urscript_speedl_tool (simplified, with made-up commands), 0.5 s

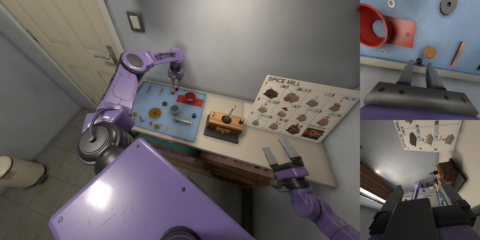R 395 483 174, -14 0 99, 0 100 0, 94. L -28 595 672, 0 100 -1, -96 0 29, 34. Base. Head 40 58. Camera 662, 0 85 53, 100 0 0

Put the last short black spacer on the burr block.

right: speedl(in_tool([0.000, 0.000, 0.000, 0.00, 0.00, 0.00]), a=5)
right: rq_move(0)
left: speedl(in_tool([-0.002, -0.001, 0.081, 0.00, 0.00, 0.00]), a=5)
left: rq_move(163)
set_base([0.000, 0.000, 0.000])
set_head([0.00, 0.00])
